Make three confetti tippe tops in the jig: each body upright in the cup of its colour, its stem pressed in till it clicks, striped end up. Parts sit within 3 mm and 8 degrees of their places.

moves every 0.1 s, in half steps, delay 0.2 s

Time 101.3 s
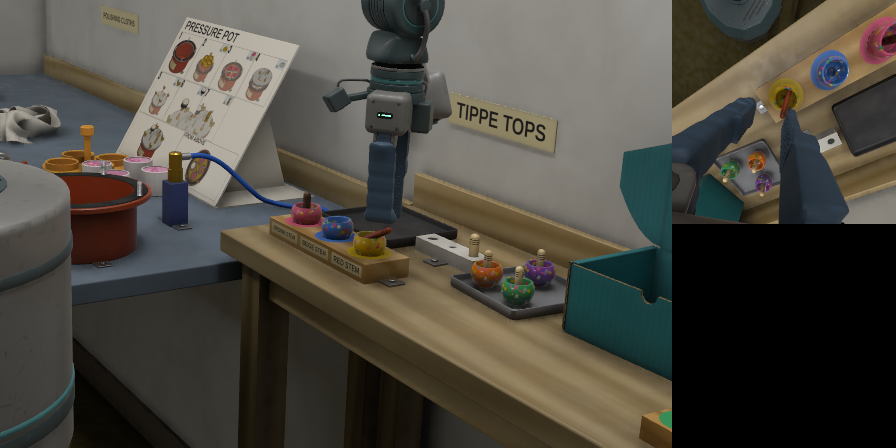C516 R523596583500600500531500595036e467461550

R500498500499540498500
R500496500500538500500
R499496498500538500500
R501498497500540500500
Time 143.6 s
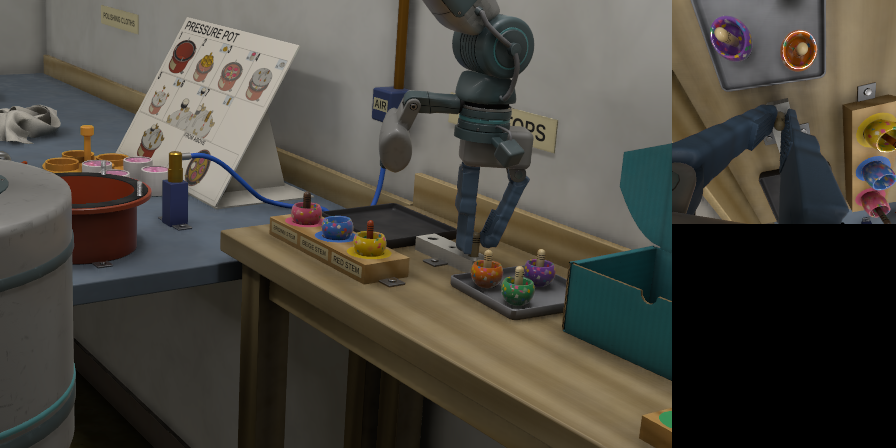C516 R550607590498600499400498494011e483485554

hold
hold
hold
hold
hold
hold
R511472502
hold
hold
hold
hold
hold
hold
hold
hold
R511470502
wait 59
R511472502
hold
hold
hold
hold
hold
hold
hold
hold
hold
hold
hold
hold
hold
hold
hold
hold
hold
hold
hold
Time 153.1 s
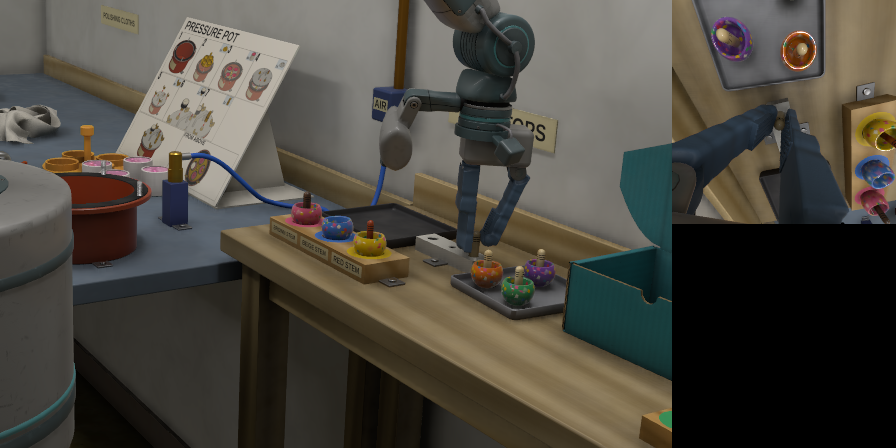C516 R550607590498600499400498494011e483484554

hold
hold
hold
hold
hold
hold
hold
hold
hold
hold
hold
hold
hold
hold
hold
hold
hold
hold
hold
hold
hold
hold
R511472502
hold
hold
hold
hold
hold
hold
hold
hold
hold
hold
R511474502
hold
hold
hold
hold
hold
hold
hold
hold
hold
hold
hold
hold
R511474502
hold
hold
hold
hold
hold
hold
hold
hold
hold
hold
R511472502
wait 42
R511472502
hold
hold
hold
hold
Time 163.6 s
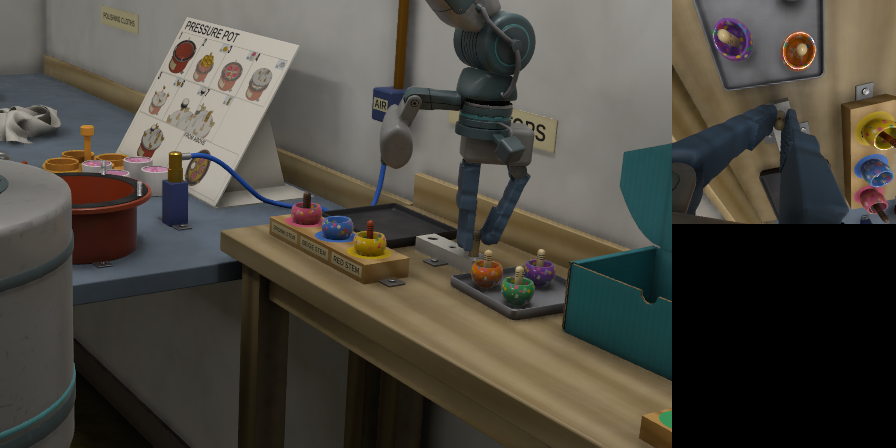C516 R550606590498600499400498494011e483484554

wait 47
R511472502
hold
hold
hold
hold
hold
hold
hold
R510472503
R507474502
hold
hold
hold
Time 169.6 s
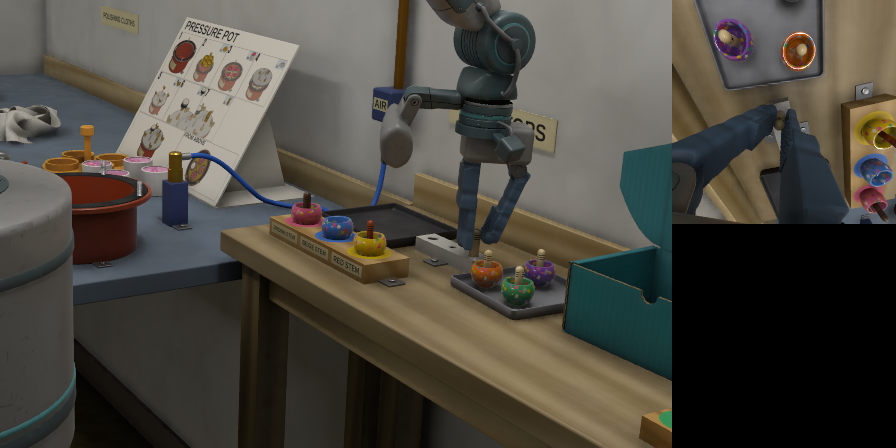C516 R550606590498600499400498494011e483484554

hold
hold
hold
hold
hold
hold
hold
hold
hold
hold
hold
hold
R507474502
hold
hold
hold
R507474502
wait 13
R507474502
hold
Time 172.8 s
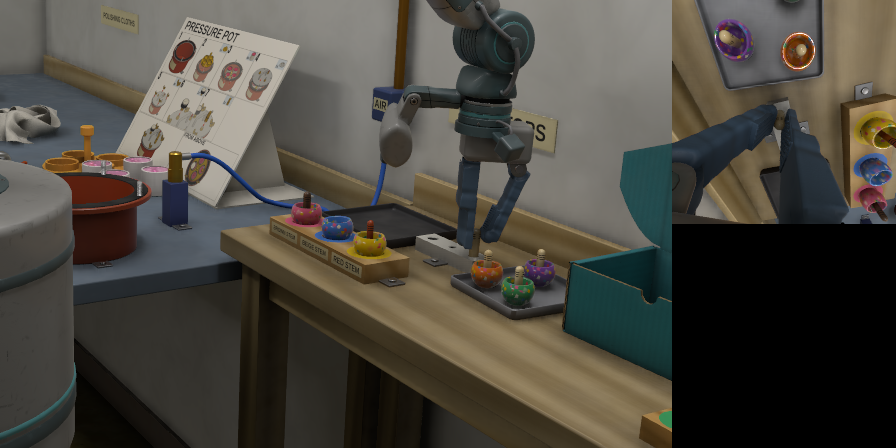C516 R550606590498600500400498494011e483484554

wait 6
R505482502
R503488501
R500492500
R498496501501500497510
R498498501501500497508
hold
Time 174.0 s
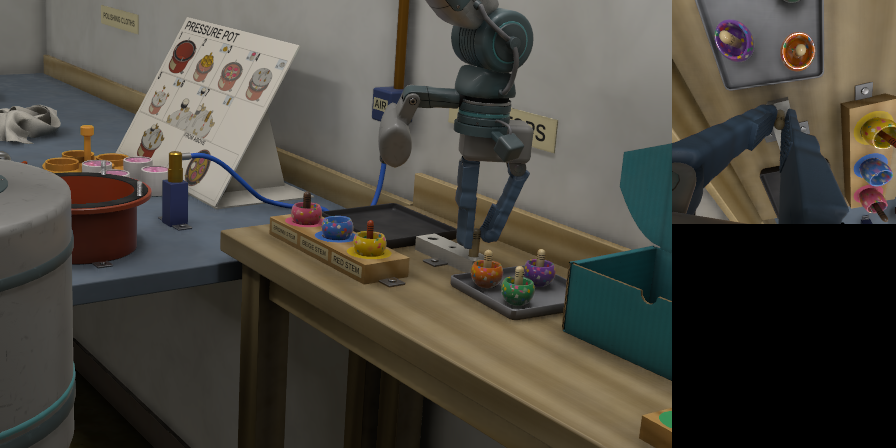C516 R550606590499600500400499494011e482483554

R498498501
hold
R498500501
R498504501
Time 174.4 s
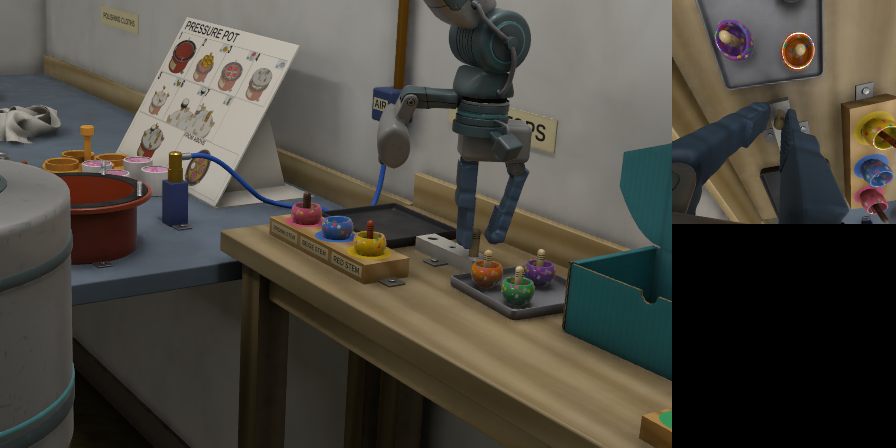C516 R550606590500600500400500494019e482483554

hold
hold
R499500498500500500481
hold
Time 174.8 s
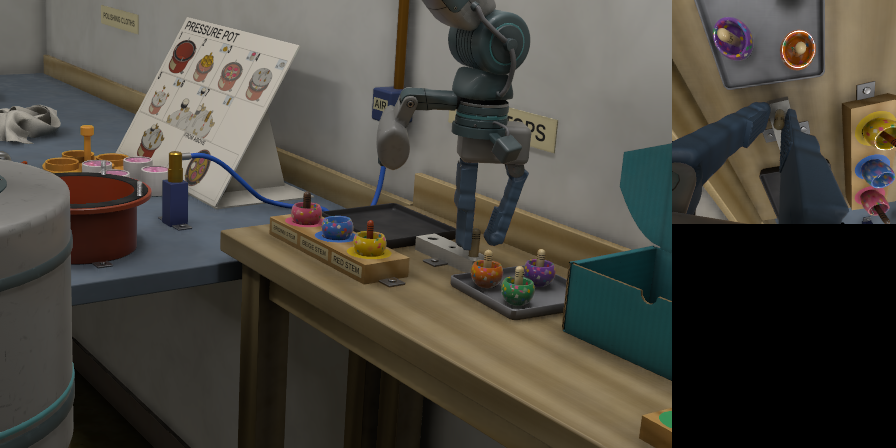C516 R549606590500600500400500494019e482483554

hold
R497500499
hold
R500496500
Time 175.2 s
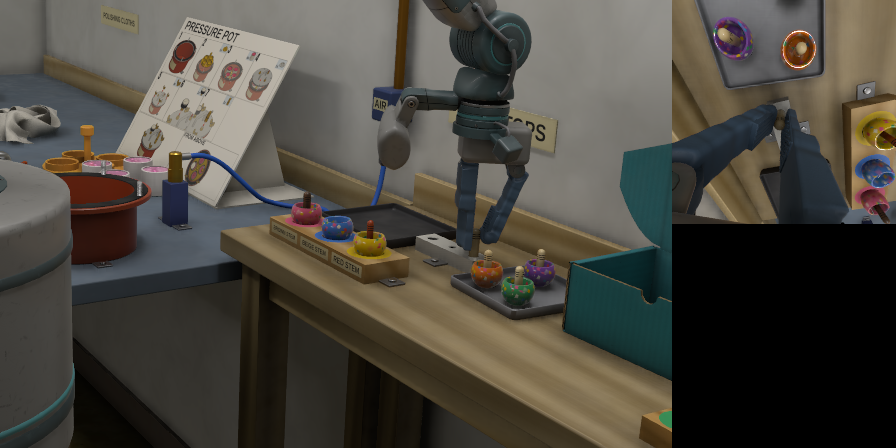C516 R550606590500600500400500494011e482484554

R502492499
R504488500
R508484499
R511482500
R511478500
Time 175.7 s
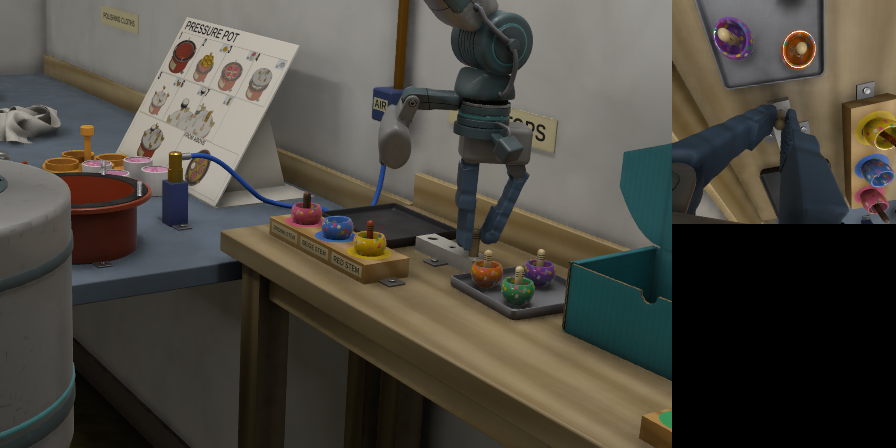C516 R550606590498600500400498494011e483484554

R511478500
hold
R511478500
hold
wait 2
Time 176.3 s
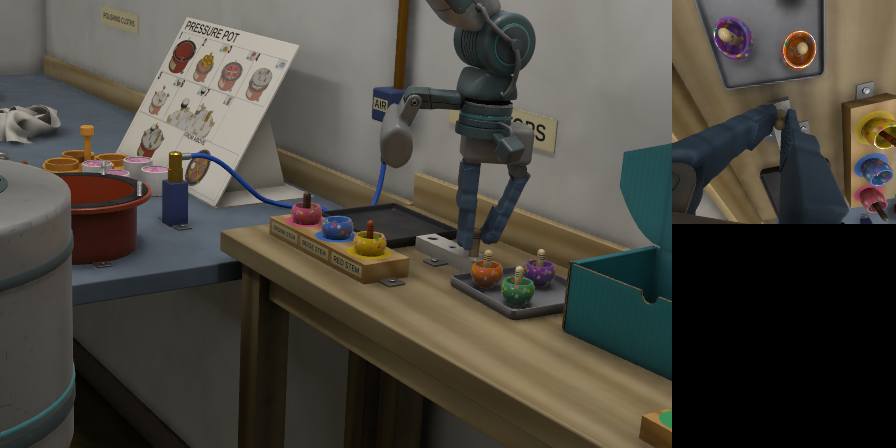C516 R550606590498600500400498494011e483484554

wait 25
R511476500
R511474500
hold
hold
hold
hold
hold
hold
hold
hold
hold
hold
hold
hold
hold
hold
R511474500
hold
hold
hold
hold
hold
hold
hold
hold
hold
hold
hold
hold
hold
R511474500
hold
hold
hold
hold
hold
hold
hold
hold
hold
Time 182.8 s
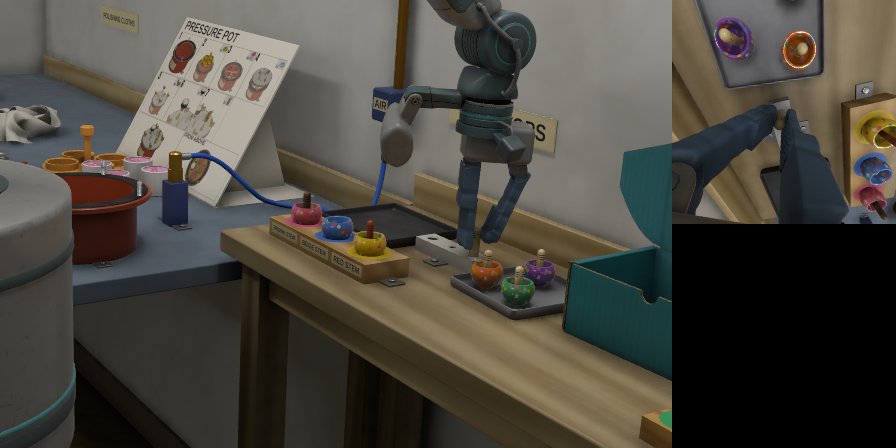C516 R550606590497600500400497494011e483484554

hold
hold
hold
R511474500
hold
hold
hold
hold
hold
hold
hold
hold
hold
hold
hold
R511474500
hold
hold
hold
hold
hold
hold
hold
hold
hold
hold
hold
hold
R511474500
hold
hold
hold
hold
hold
hold
hold
hold
hold
hold
hold
R511474500
hold
hold
hold
hold
hold
hold
hold
hold
hold
hold
hold
hold
R511474500
hold
hold
hold
hold
hold
hold
hold
hold
hold
hold
hold
hold
R511474500
hold
hold
hold
hold
hold
hold
hold
hold
hold
hold
hold
hold
R511474500
hold
hold
hold
hold
hold
hold
hold
hold
hold
hold
hold
hold
hold
R511474500
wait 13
R511474500
hold
hold
hold
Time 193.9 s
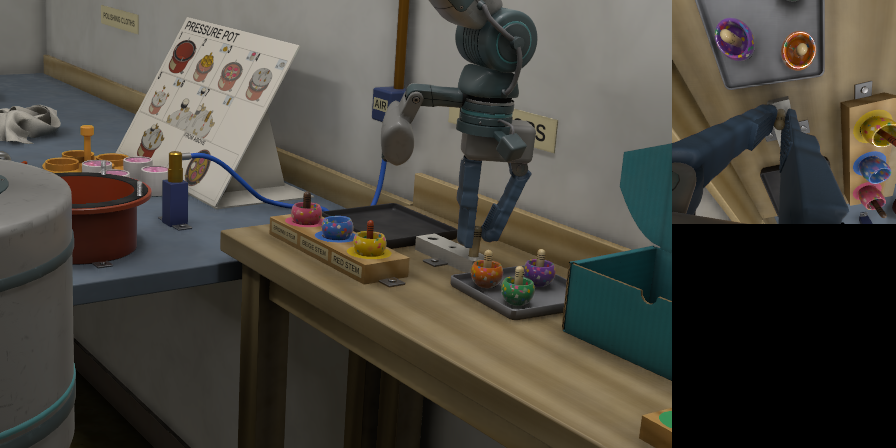C516 R550605590497600500400497494011e483484554

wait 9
R511474500
hold
hold
R508476499
R504478500
hold
hold
hold
hold
